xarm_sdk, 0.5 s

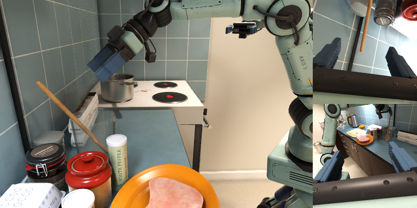R 318 -83 1261, -19 98 -11, 98 20 1, 94. L 377 621 1170, 32 69 -65, -93 37 -7, 94. Camera -114 935 1274, 64 -70 -33, -74 -68 0
right.set_servo_cartesian([318.1, -82.7, 1261.3, 172.9, -83.9, 108.4])
right.set_gripper_position(850)
left.set_servo_cartesian([377.2, 621.0, 1170.2, -173.9, 49.0, -107.2])
left.set_gripper_position(850)

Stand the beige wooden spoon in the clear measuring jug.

finish()
